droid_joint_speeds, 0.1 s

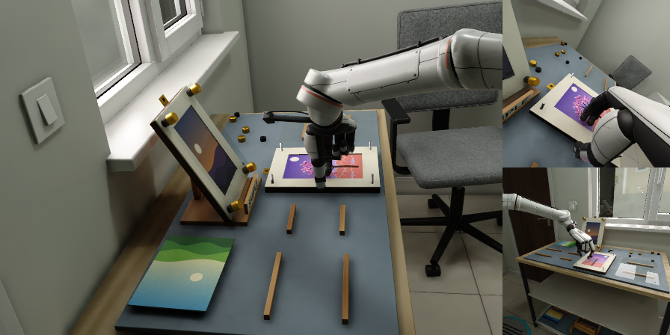R joints 41 31 79 -56 61 58, 532 -549 54, 0 -2 -100, -10 -99 2, 48, tips 21 32 176, 34 101 178, 9 101 178, -14 58 93, -31 56 82. Torso joints 327. Base. Camera 552 486 632, 12 -88 -47, -99 -8 -10

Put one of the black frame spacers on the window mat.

[0.00, 0.00, 0.00, 0.00, 0.00, 0.00, 0.65, 0.000, 0.000, 0.000, 0.000, 0.000, 0.000, 0.000, 0.000, 0.000, 0.000, 0.000, 0.000, -0.001, -0.005, 0.010, 0.000, 0.000, 0.000, 0.00]
